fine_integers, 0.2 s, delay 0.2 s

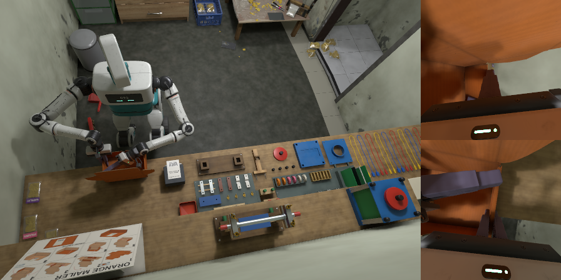R 480 -149 788, 30 -1 -95, 7 -100 3, 10. L 552 -135 852, 45 -87 -21, 9 -20 98, 0. Base. Camera 969 289 2326, -37 13 -92, 10 99 10
47968,-14906,78840,30852,1137,4776,979,55197,-13471,85231,17520,4143,3503,0,0,0,0

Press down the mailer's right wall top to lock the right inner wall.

48001,-14980,78451,30673,1325,4578,1020,55211,-13491,81723,18273,4397,3278,0,7,2,-2
